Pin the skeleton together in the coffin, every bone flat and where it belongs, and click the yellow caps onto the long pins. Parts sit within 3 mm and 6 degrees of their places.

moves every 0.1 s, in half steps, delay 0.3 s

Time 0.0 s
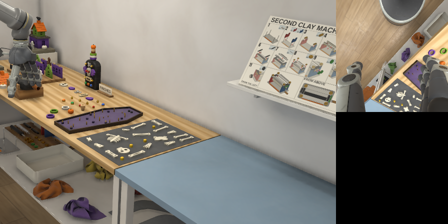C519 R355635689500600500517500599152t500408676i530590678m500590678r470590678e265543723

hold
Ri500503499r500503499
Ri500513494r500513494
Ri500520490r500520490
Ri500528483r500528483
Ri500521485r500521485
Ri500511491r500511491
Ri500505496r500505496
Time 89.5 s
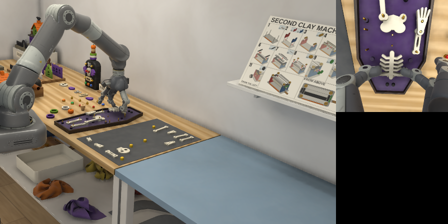C519 R447681772500600499432501574044t500463658i530613666m500531660r470614665e392561707

R500500500
hold
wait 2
R498502499
R498504499
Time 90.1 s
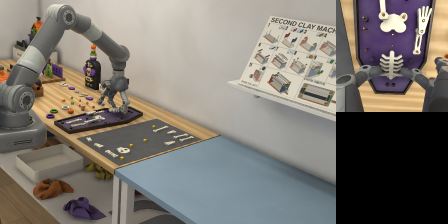C519 R447681772500600500432500573044t500463658i530613666m500531660r470614665e392561707

R500504500
hold
hold
hold
hold
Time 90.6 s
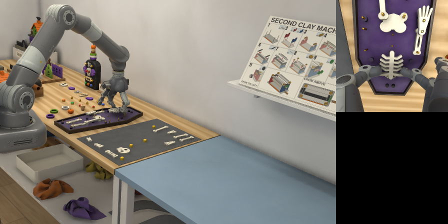C519 R447682772500600500432500573044t500463658i530613666m500531660r470614665e392562707

R501504498
R501510498
R500512500
R500512500
R500516500
R500520500
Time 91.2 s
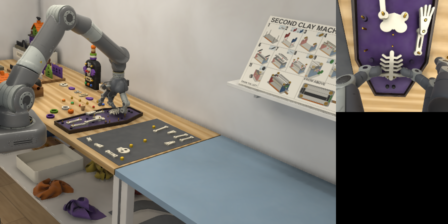C519 R447683771500600500432500573044t500463658i530613666m500531660r470614665e392562708

R500524500
R501528503
R501528503
R502528501
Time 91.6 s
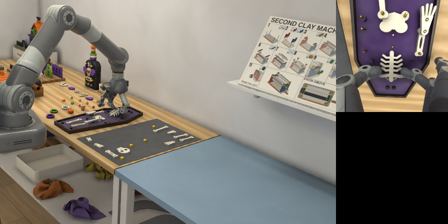C519 R447684771502600499432501574044t500463657i530613666m500531660r470614665e392562708

R502528501
hold
hold
R502518501
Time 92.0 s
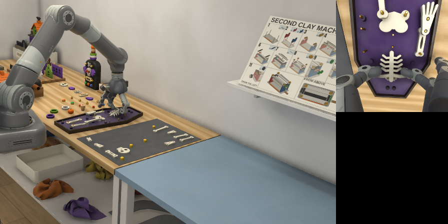C519 R447684771503600499433503574045t500463656i530613666m500531660r470614665e392562709

R502510501
R502500501
R502490501
R502484501
R500482500
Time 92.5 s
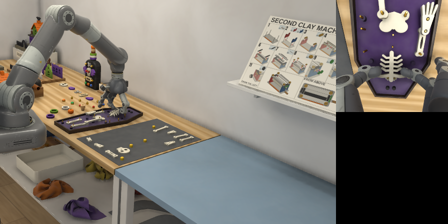C519 R447684771502600499433503574044t500463656i530613666m500531660r470614665e392562708

R500488500
R500496500
hold
hold
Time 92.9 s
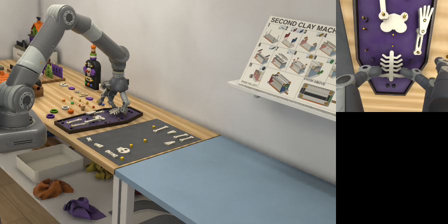C519 R447681771500600499432501574044t500463658i530613666m500531660r470614665e392561707

hold
R500490500
R500476496
R503464472502494501500
R506462443500488500500
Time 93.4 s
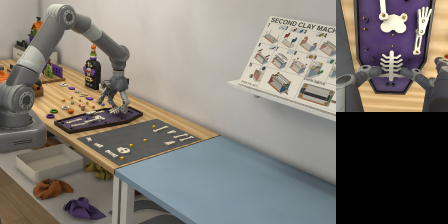C519 R447681772500600500432500573044t500463658i530613666m500531660r470614665e392561707

R510472409500484500500
R511486387500480500500e486460435
R513494379499478502500
R511498378499478502500
